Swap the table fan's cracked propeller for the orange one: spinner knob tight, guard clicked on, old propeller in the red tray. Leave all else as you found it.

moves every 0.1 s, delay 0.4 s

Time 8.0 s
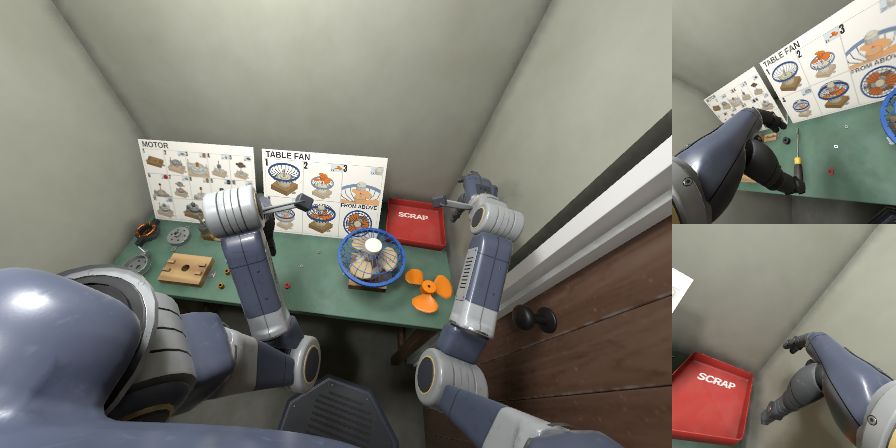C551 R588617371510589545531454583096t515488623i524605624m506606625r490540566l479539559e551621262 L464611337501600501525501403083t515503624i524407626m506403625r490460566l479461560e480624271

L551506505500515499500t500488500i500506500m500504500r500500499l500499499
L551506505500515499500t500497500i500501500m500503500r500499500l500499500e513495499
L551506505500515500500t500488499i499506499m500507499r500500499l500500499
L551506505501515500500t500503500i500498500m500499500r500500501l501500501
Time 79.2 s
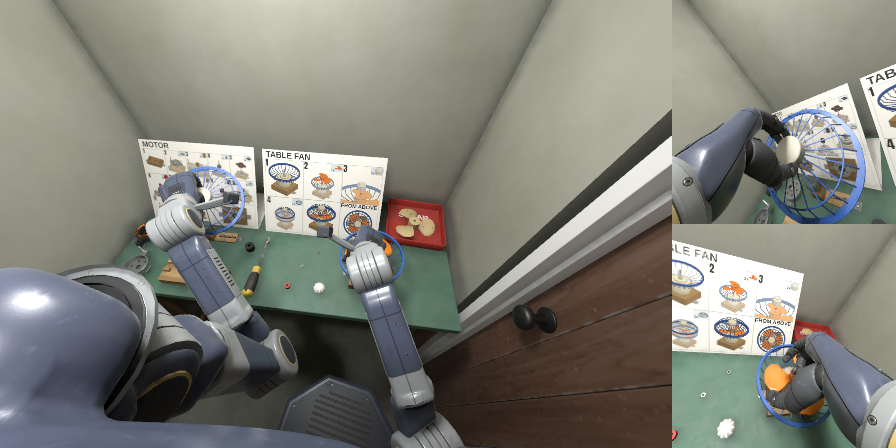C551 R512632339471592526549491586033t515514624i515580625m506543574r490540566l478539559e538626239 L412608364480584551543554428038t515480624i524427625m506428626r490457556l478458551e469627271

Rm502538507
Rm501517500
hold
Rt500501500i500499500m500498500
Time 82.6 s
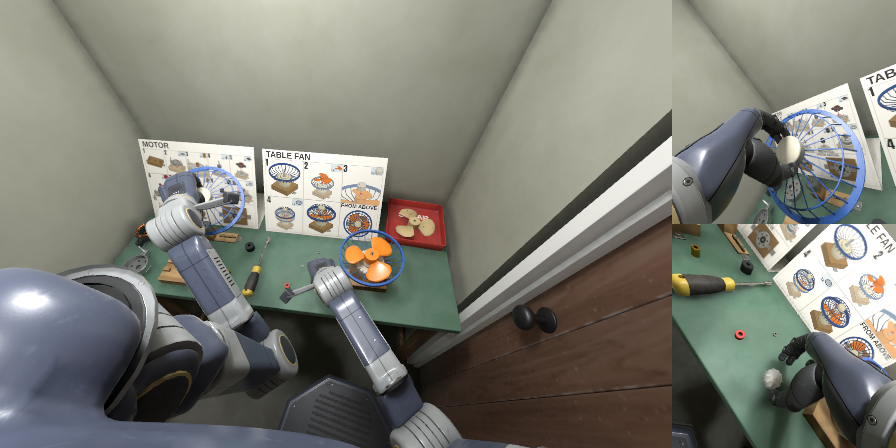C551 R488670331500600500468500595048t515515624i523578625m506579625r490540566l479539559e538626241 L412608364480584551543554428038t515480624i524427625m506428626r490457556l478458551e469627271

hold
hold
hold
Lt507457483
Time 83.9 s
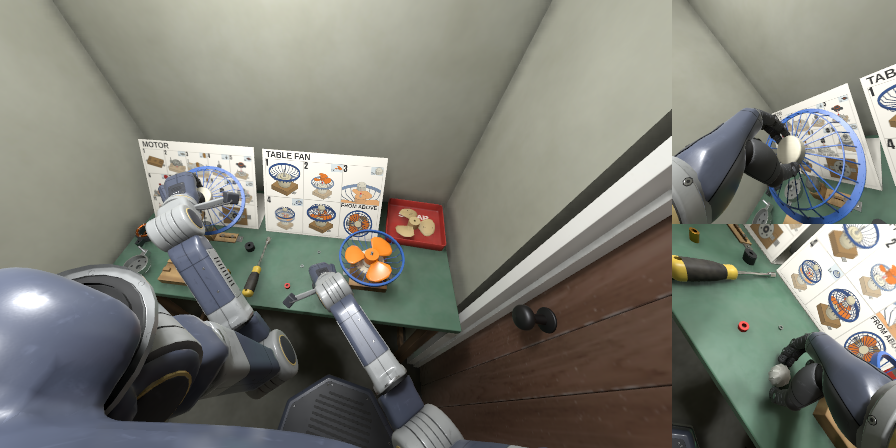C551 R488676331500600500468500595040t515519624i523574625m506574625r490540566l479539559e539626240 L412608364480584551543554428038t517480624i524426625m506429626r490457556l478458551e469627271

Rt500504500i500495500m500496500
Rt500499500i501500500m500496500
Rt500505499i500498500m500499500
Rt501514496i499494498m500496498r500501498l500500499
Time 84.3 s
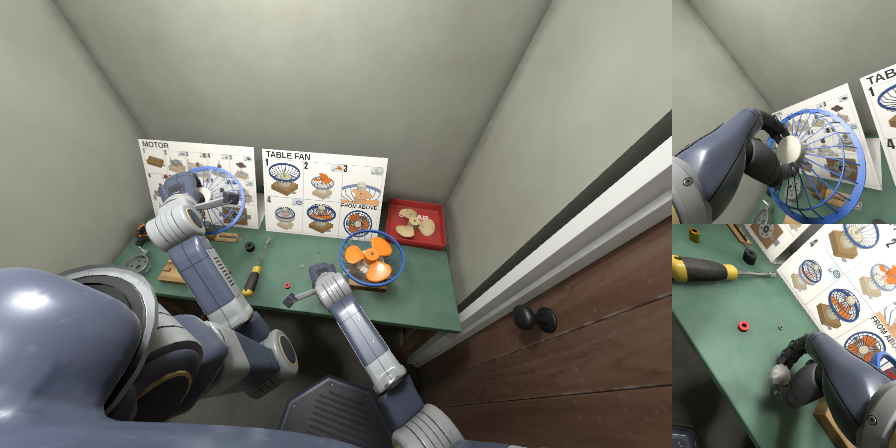C551 R488676331500600500468500595031t515523625i523569625m506570625r490540566l479539559e539626240 L412608364480584551543554428038t517480624i523426625m506429626r490457556l478458551e469627271

Rt502522494i499490497m500493497r500500497l500500497 Lt502457483
R500492498500498500500t501516496i499492498
R500478498500495500500t501516496i499491498r500500497
R501468499500491500500m500492497r500500497l501501498
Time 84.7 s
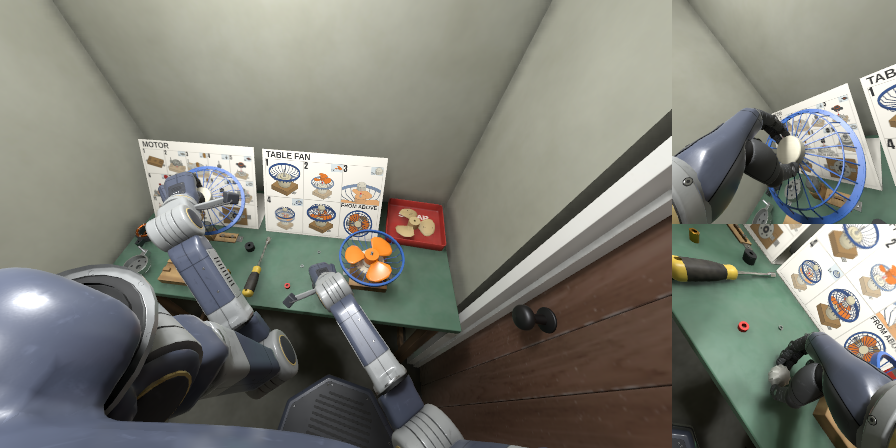C551 R488676331500600500468500595029t515524625i524567626m506568625r490540566l479539559e539626240 L412608364480584551543554428038t517480624i523426625m506429626r490457556l478458551e469627271

R501463499500488500500t501517496l501501498
R501464499500485500500t502518495i499491497m500491497r500500497l501501498
R500468499500483500500t502520495i498490497l500500498
R500470499500482500500t502522494i498489497m499490497r500501497l500500498
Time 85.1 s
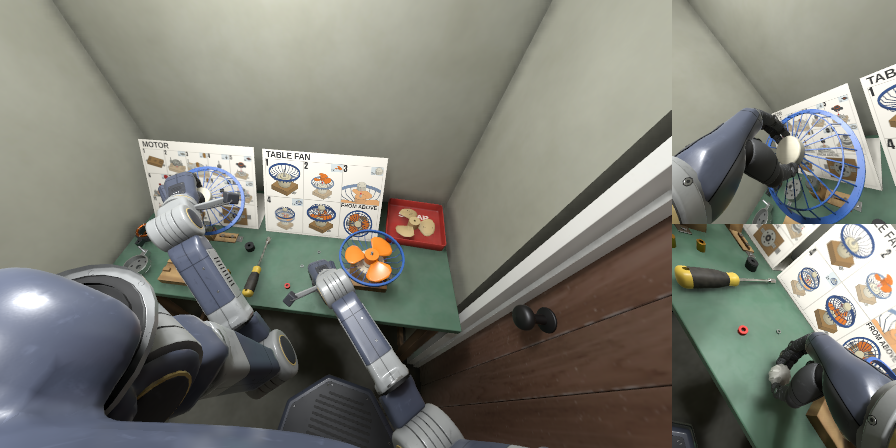C551 R488670331500600500463500593026t515526624i524566625m506568625r490540562l479539556e539626240 L412608364480584551543554428037t515480624i523427625m506429626r490457556l478458551e469627271

R501470499500481500500t502522493l500500498
R501469499500481500500m499489496r500501498l500501498
R501470499500481500500m500489496
R504472500500481500500
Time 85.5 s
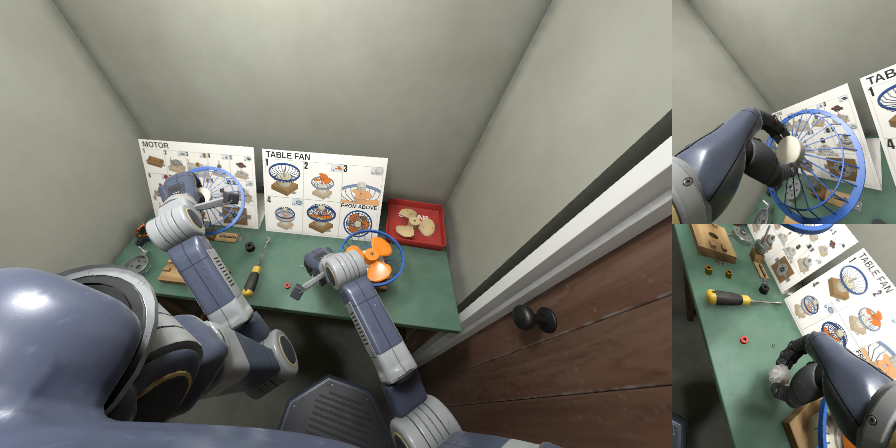C551 R488655331500600500443500582026t515526624i524566625m507568625r490540559l479540553e539626244 L412608364480584551543554428037t515480624i523427625m506429626r490457556l478458551e469627271

R507475501500481500500r500501499l500501499e492490520
R511480502499481500500
R515485504499481500500
R519490506500482500500r499502499
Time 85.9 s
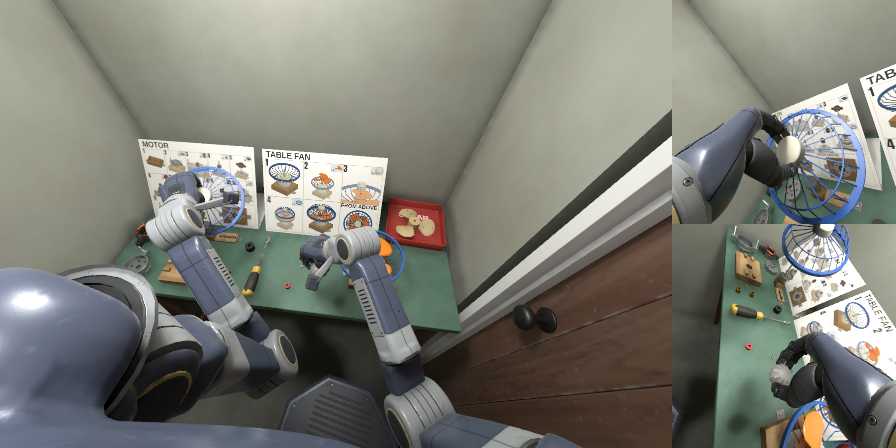C551 R488642331500600501421500562026t515527624i524567625m506568625r490541557l478541551e536623251 L412608364480584551543554428037t515480624i523427625m506429626r490457556l478458551e469627271

R522494506500482500500
R525496507500481500500
R527498508500481500500
R528499508500481500500
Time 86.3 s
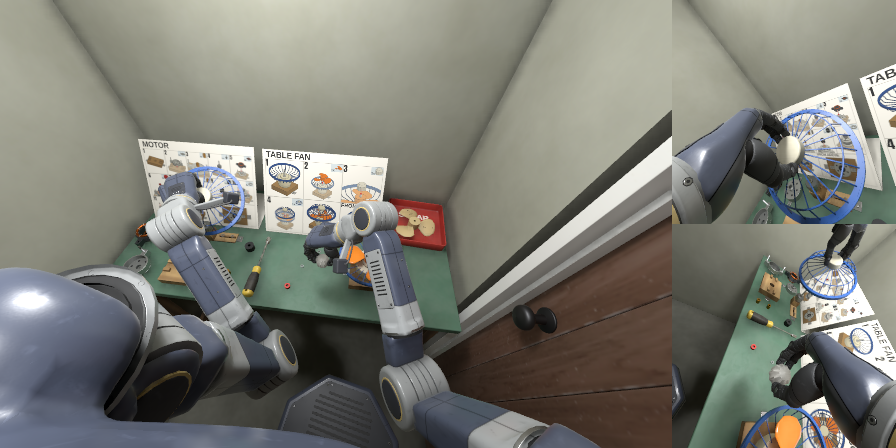C551 R493634333500600500407500537026t515527624i524567625m506568625r490542556l478542551e535619259 L412608364480584551543554428037t515480624i523427625m506429626r490457556l478458551e469627271

R528499508500481500500
R528499508500481500500
R528499508500482500500
R527499508500482500500
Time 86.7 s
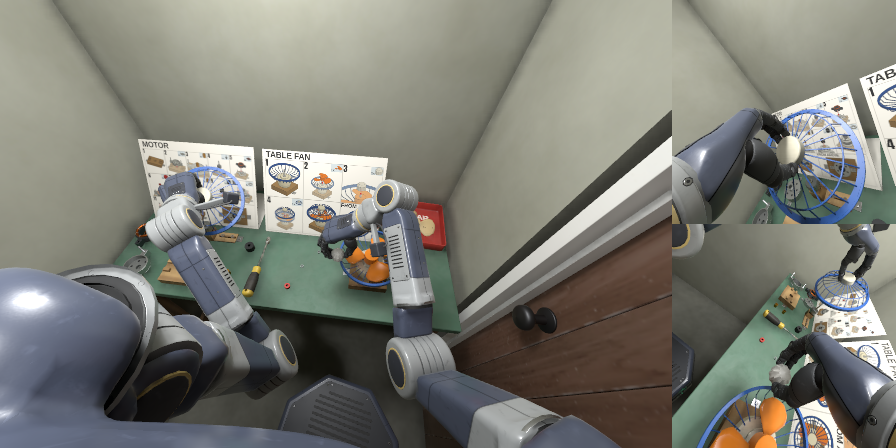C551 R504633336500600500400500509026t515527624i524567625m506568625r490543555l478542550e538615268 L412608364480584551543554428037t515480624i523427625m506429626r490457556l478458551e469627270

R525500508500481500500
R522501506500482500500
R518502504500484500500
R514505503500485500500
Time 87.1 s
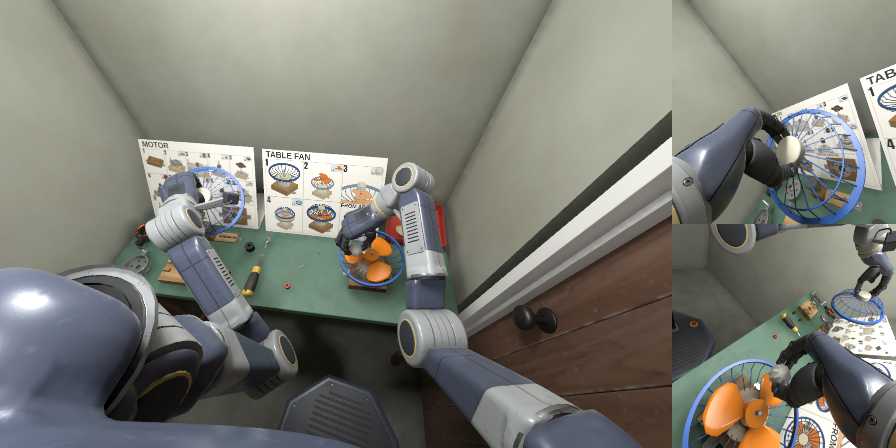C551 R516633340500600500402500480026t515527624i524567625m506568625r489543555l478542550e543609278 L411608364480584551543554428037t515480624i523427625m506429626r490457556l478458551e469627270

R512510503500485499500
R509513502500486499500
R504512500501489500500
R501508499501493500500
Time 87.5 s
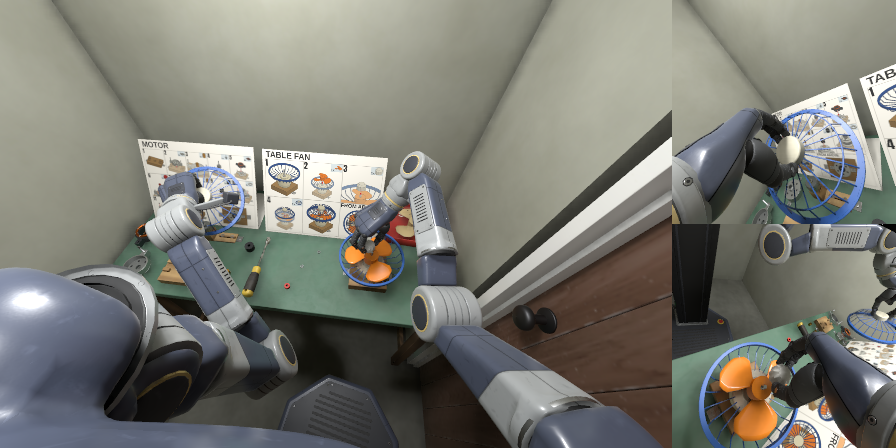C551 R525634344500600500411500455026t515527624i524567625m506568625r489543555l478542550e548601285 L411608364480584551543554428037t515480624i523427625m506429626r490457556l478458551e469627270

R500503498
hold
hold
hold
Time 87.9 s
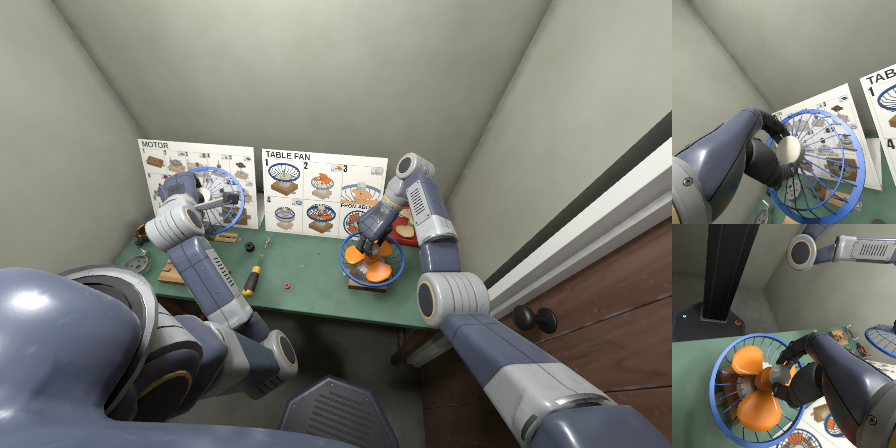C551 R528640345500600500421500439026t515527624i524567625m506568625r489543555l478542550e551596289 L411608364480584551543554428037t515480624i523427625m506429626r490457556l478458551e469627270

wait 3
R501501498
R502503498
R502504498
R501504498
R501504498
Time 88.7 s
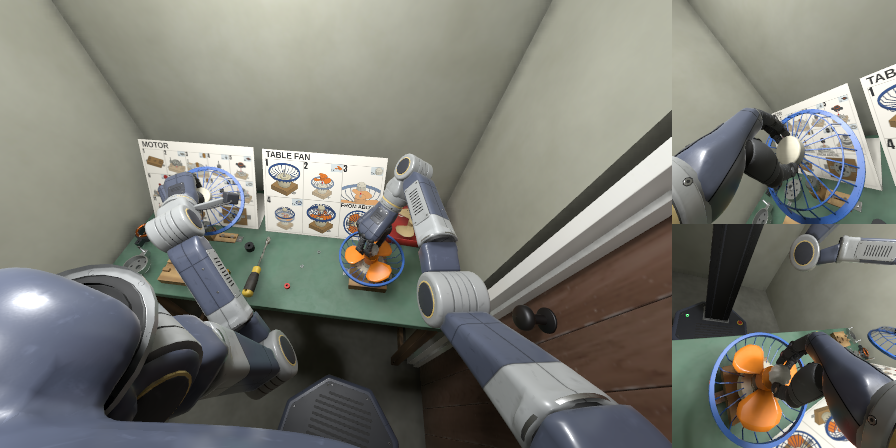C551 R527640345500600500422501438026t515527624i524567625m506568625r489543555l478542550e551596290 L411608364480584551543554428037t515480624i523427625m506429626r490457556l478458551e469627270

R501504498
hold
hold
hold
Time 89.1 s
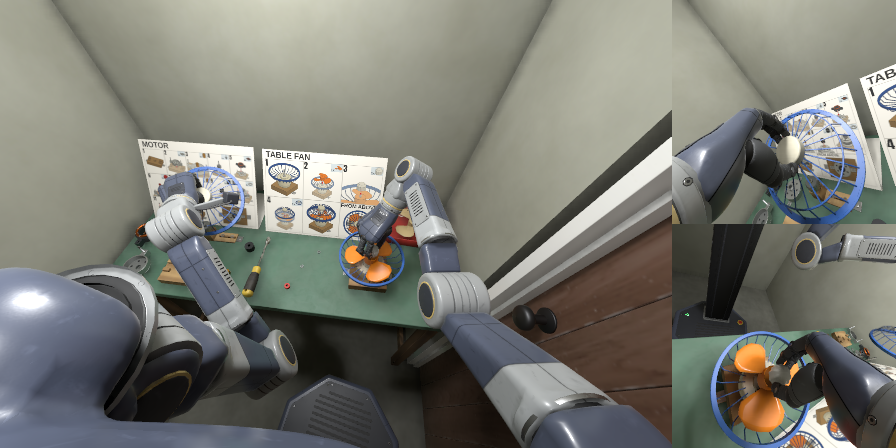C551 R528642345500600500422501438026t515527624i524567625m506568625r489543555l478542550e551596289 L411608364480584551543554428037t515480624i523427625m506429626r490457556l478458551e469627270

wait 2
R501501499500522500500
R500501499500544500500
R501501498501552500500e491540462
R501502499501553500500 Lt503458484i498523493
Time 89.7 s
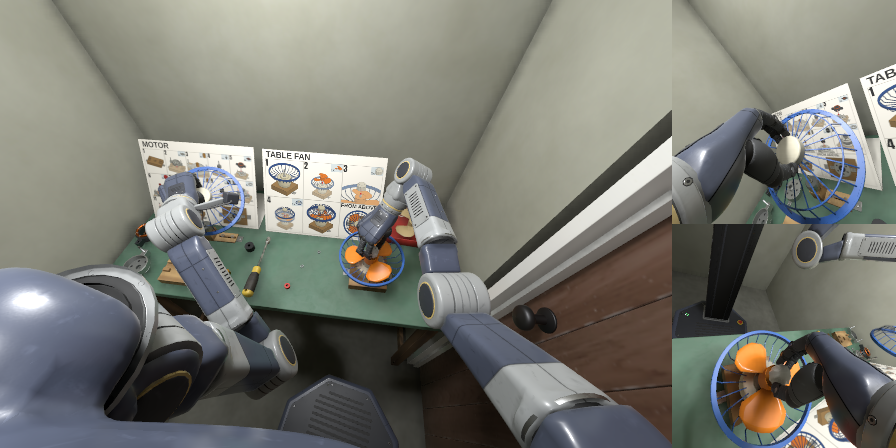C551 R528643345500600500422500438026t515526624i524566625m506568625r489543555l478542550e551596290 L411608364480584551543554428037t515480624i523427625m506429626r490457556l478458551e469627270

R501502499500554500500
R501502499500554500500
R501502499500554500500
R501502499500554500500
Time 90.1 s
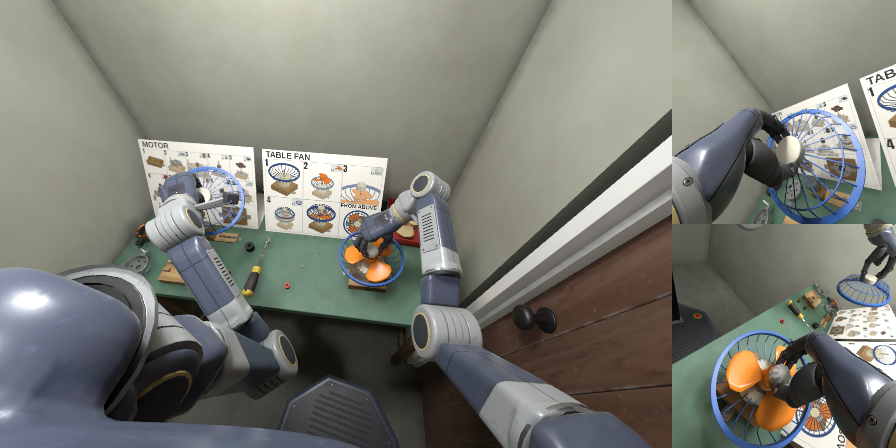C551 R528643345500600501400500495026t515526624i524566625m506568625r489543555l478542550e549609279 L411608364480584551543554428037t515480624i523427625m506429626r490457556l478458551e469627271

R502502499500554500500
R502502499500553500500e490509473
R502502499500553500500
R502502499500554499500
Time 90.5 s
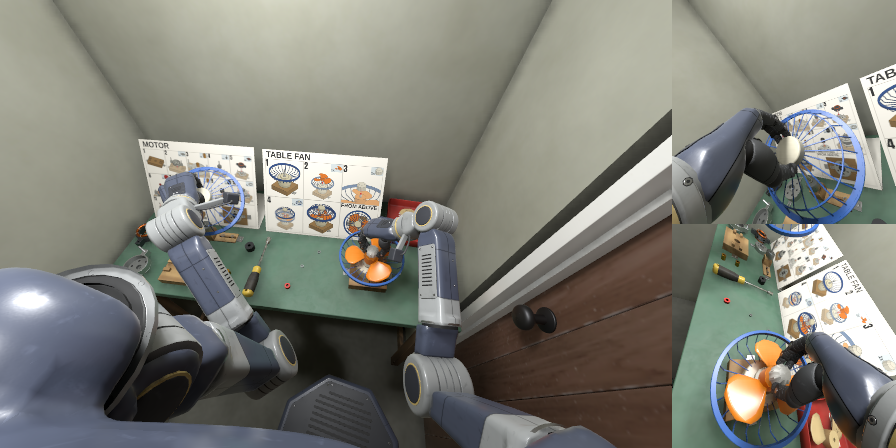C551 R528643345500600500427500569026t515526624i524566625m506568625r489543555l478542550e545621261 L412608364480584551543554428037t514480624i524427625m506428626r490457556l478458551e469627271

R502502499500554499500
R502502498500554500500 Lt505457483m500521491
R502502498500554500500
R502502498499554499500
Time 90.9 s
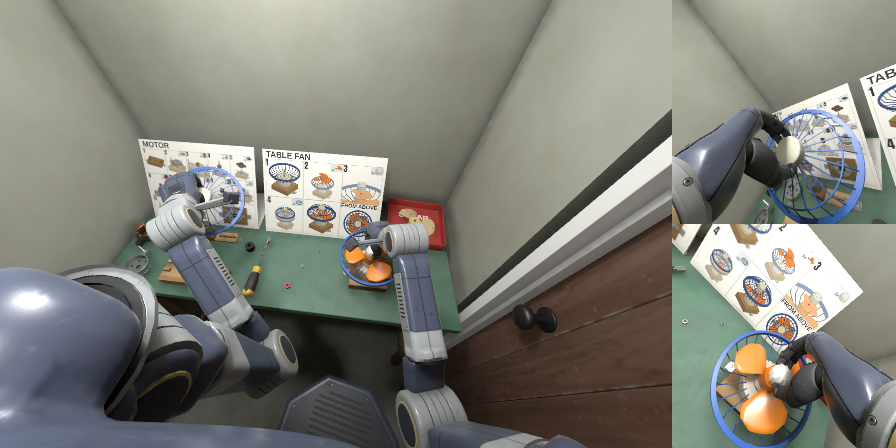C551 R528643345499600500498500600026t515526624i524566625m506568625r489543555l478542550e541625250 L412608364480584551543554428037t513480624i524427625m506428626r490457556l478458551e469627271

R502502498499554499500
R502502498499554500500
R502501498499554500500 Lt507457484i496523493
R502501497499550500500
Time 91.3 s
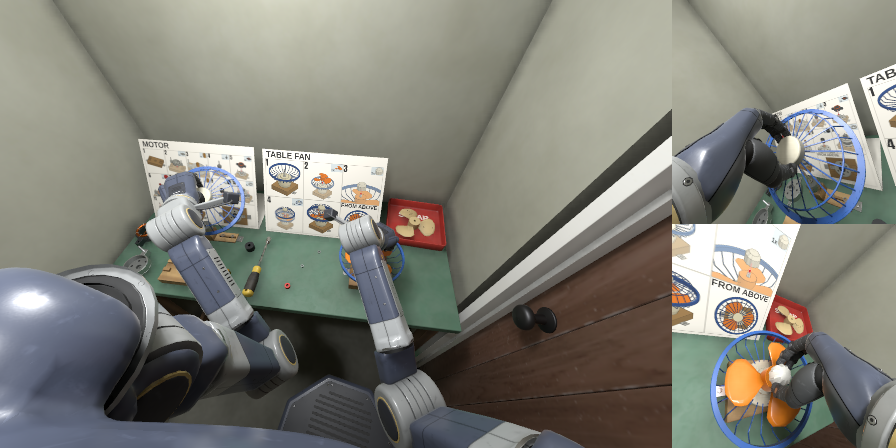C551 R528643345499600501571500571026t515526624i524566625m506567625r489543555l478542550e532621254 L412608364480584551543554428037t513480624i525427625m508428626r490457556l478458551e469627271

R501501497500531500500
hold
R501500497499502500500
hold
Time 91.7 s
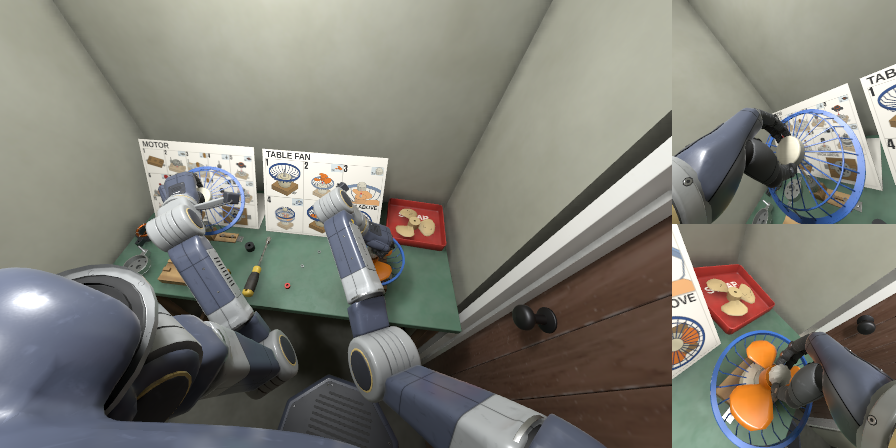C551 R528643345500600501600500498026t515526624i524566625m506567625r489543555l478542550e521607268 L412608364480584551543554428038t513480624i524427625m508428626r490457556l478458551e469627271

hold
hold
Rt500511497i499495498m500495498 Lt507457483
R501500498500499501500t500499500i500499500m500499500
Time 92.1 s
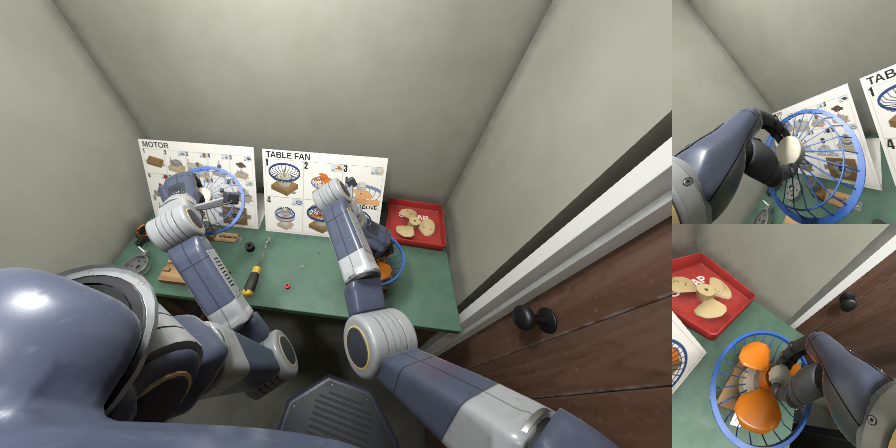C551 R528643345500600500598500480026t515526624i524566625m506567625r489543555l478542550e519600274 L412607364480584551543554428038t514480624i524427625m508428626r490457556l478458551e469627270

R500499498t500499500i500502500m500501500
R500499498500495500500t500498500i500503500m500503500
R500499498500477500500t500497500i500504500m500504500e501517481
R500499499501458500500t500496500i500506500m500505500r500499502l500499501
R500499498501449500500m500503500r501496504l501497503
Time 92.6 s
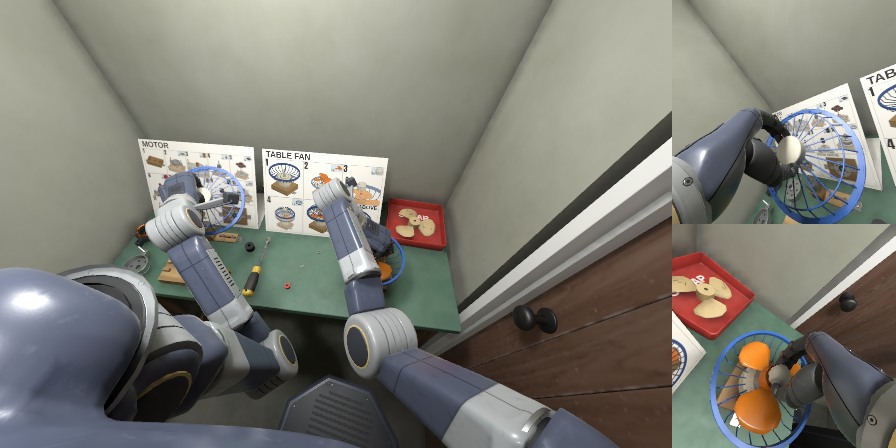C551 R528643345500600500598500481027t515525624i524566625m506567625r489543555l478542550e519600274 L412608364480584550543554428038t515481624i524427625m508429625r490457556l478458551e469627270

R501499498500448500500r500499505l500498504
R501500499500448500500m500501500r500499503l501498506
R501500499500447500500r500500506
R501500499500447500500l501500504
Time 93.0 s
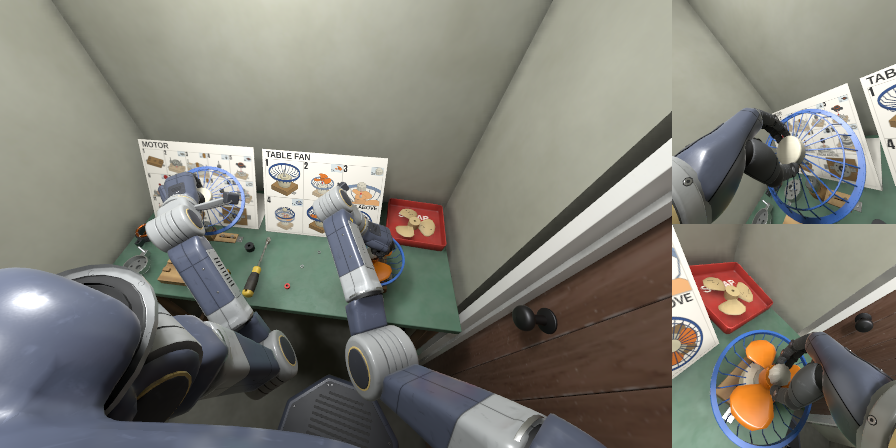C551 R528643345500600500599500514035t515521624i524571625m506572625r490543556l478542551e521608266 L412608364480584550543554428038t516481624i524427625m508429625r490457556l478458551e469627270

R501499499501448500500r500499505
R501499499501448501500r500500502l500500502
R501500499500448501500
R501500499500448500500
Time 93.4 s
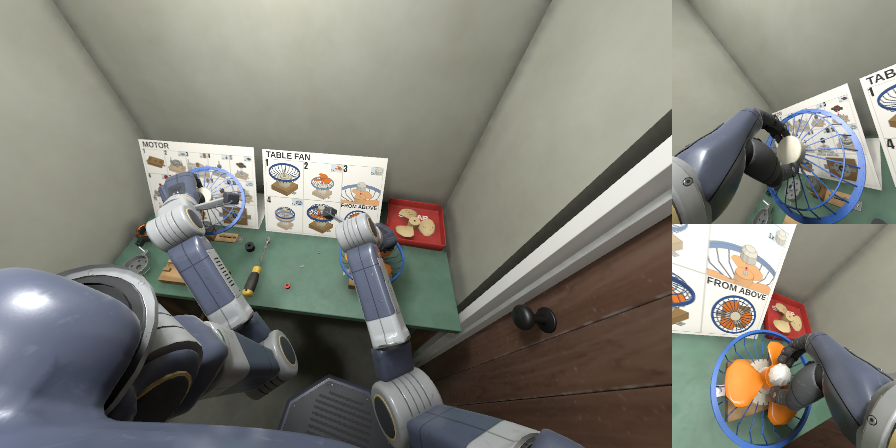C551 R527643345500600499558501581039t515520624i524574625m506574625r490541561l478539557e532621253 L412608364480584550543554428038t516481624i524427625m508429625r490457556l478458551e469627271

R501499500500447501500e505493524
R501499500500447501500
R501499499500447501500
R501499499500447501500
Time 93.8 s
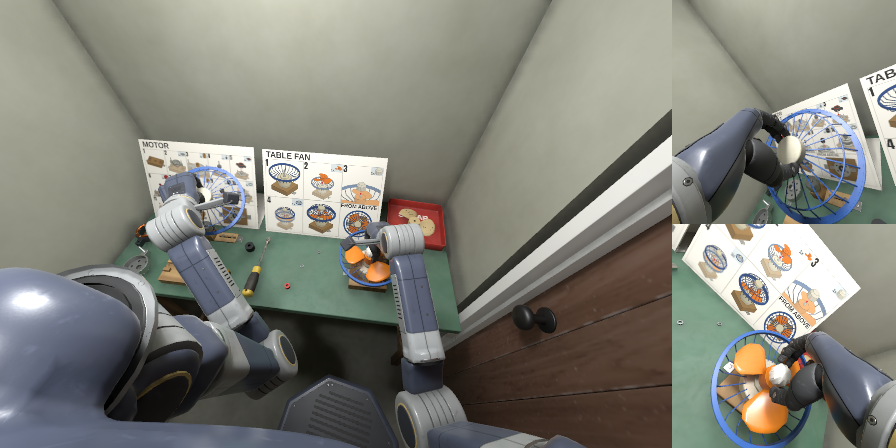C551 R527643345500600500483500599040t515519624i524574625m506574625r490540566l478539559e541625250 L411608364480584551543554428038t516481624i524427625m508429625r490457556l478458551e469627271

R501499499499448501500
R502498499499448500500
R502498499500447500500
R501499499500447500500
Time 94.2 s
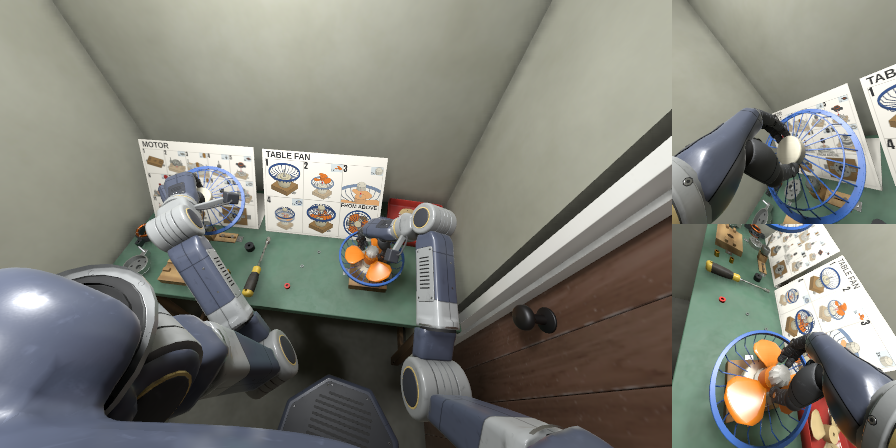C551 R527643345501600501417500556040t515519624i524574625m506574625r490540566l478539560e544620262 L412608364480584551543554428038t516481624i524427625m508429625r490457556l478458551e469627271

R501499498500452500500
R501498498500471501500
R501498498500490501500
hold
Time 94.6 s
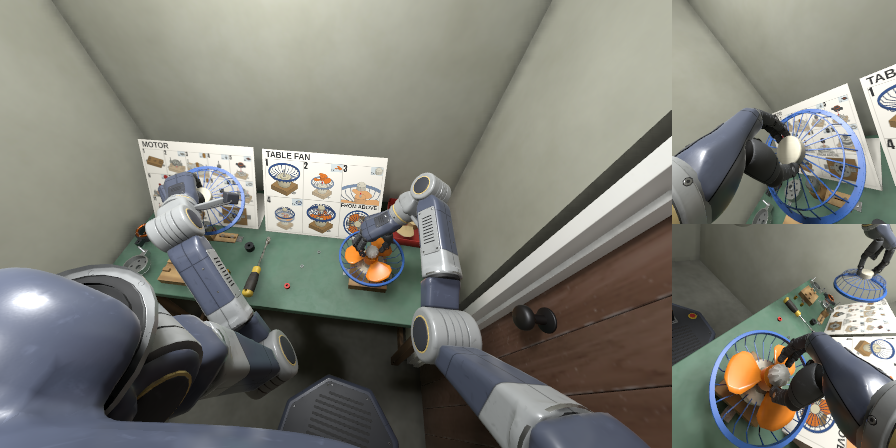C551 R527643345500600500402501479040t515519624i524574625m506574625r490540566l478539560e550607280 L411608364480584551543554428038t516481624i524427625m508429625r490457556l478458551e469627270

Lm498520492
hold
hold
Rt500504500i500496500m500497500
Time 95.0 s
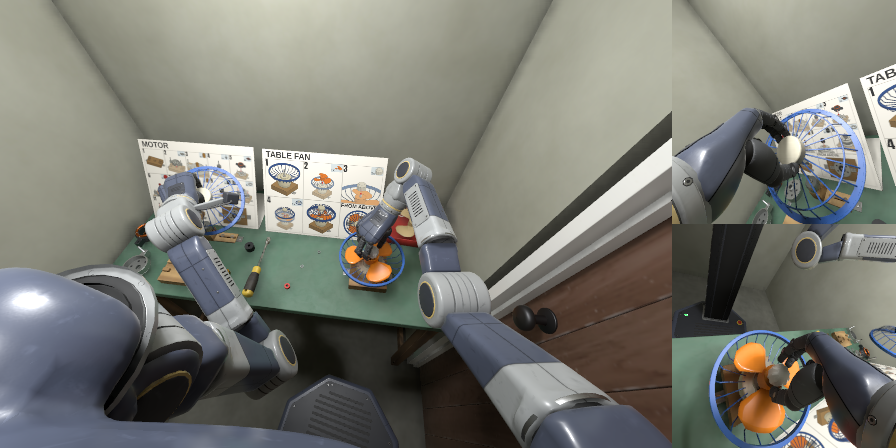C551 R528643345500600500422500438040t515519624i524574625m506574625r490540566l478539560e551596289 L411608364480584551543554428038t516481624i524427625m508429625r490457556l478458551e469627270

R500500498500501500500t500505500i500495500m500496500
Ri500495500m500496500 Lt504456482
R501500498500501500500t499504500i500495500m500496500
R501499499500502500500t500499500i500495500m500496500
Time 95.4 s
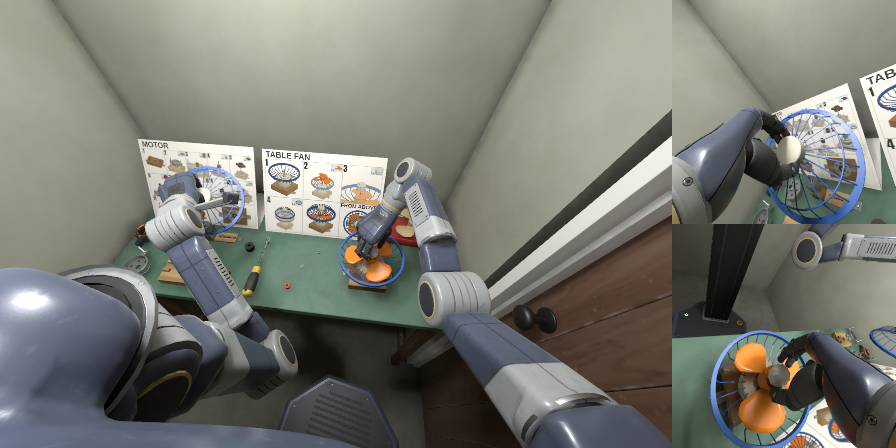C551 R528643345500600500422500438040t515519624i524574625m506574625r490540566l478539560e551596290 L411608364480584551543554428038t516481624i523427625m506429625r490457556l478458551e469627270

R500499499500505500500t500498500i500498500m500496500
R500500499501523500500t500501500m500501500
R500500499501542500500t501511498i499495499m500497499r500500499l501500499e494535471
R501500498500550500500t502521495i498490497m500493497r500500497l501500497
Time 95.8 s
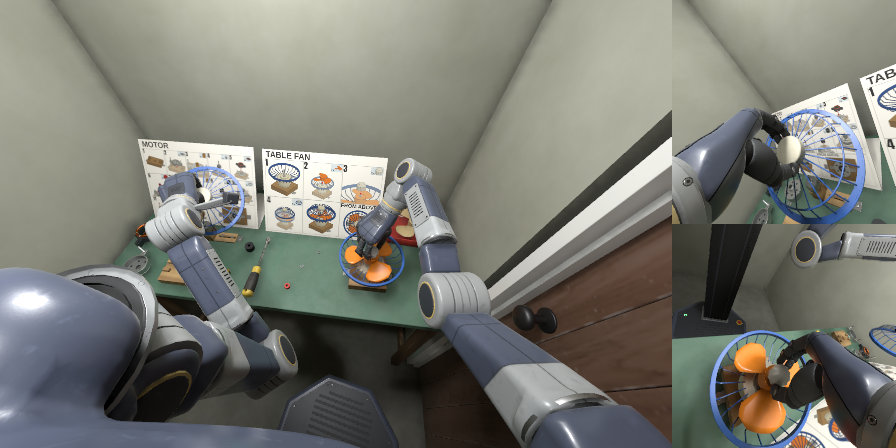C551 R528643345500600500421500439031t515523624i524569625m506570625r490540566l478539560e551596289 L411608364480584551543554428038t516480624i523427625m506429625r490457556l478458551e469627270

R501500498500552500500t503526492i498486496m500489496
R500500498500553500500r500500497l501500497
R500500498500552500500t504525492i498486496m499489496r500500497l501501497
R500500498500552500500
